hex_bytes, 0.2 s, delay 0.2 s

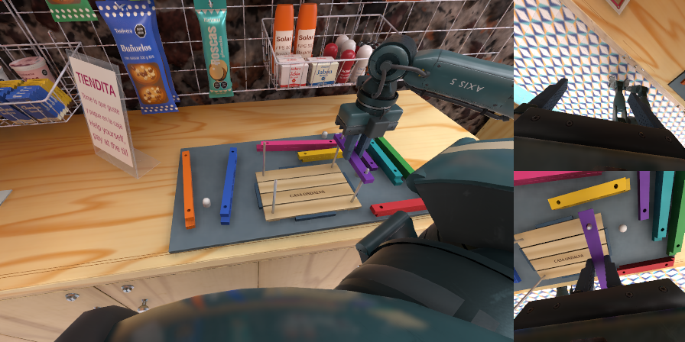R 225 342 394, 0 100 1, 99 0 17, 19. L -566 137 11, 0 100 0, 83 0 56, 110. Base. Head -34 46. Camera 473, 0 71 70, 100 0 0

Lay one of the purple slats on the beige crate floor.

8037FC983800800800FF0800800800800800800000800800800800800
